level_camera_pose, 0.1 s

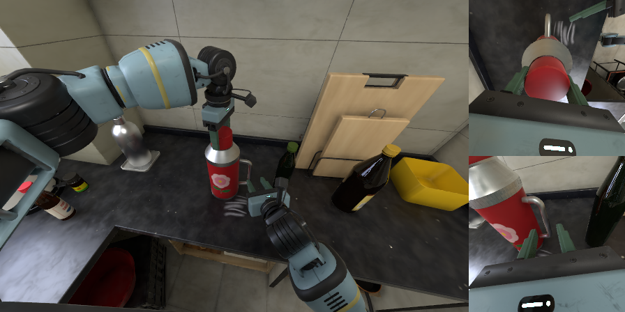R 73 425 324, -21 32 92, 98 1 22, 38. L -41 301 401, 0 100 0, -37 0 -93, 69. Base. Head 3 43. Camera 569, 0 68 73, 100 0 0
R518606331479532592598501522038 L490575350500600500463500407069 B500500500 E500500

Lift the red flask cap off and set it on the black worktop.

L490575350500600500463500407059 E499500
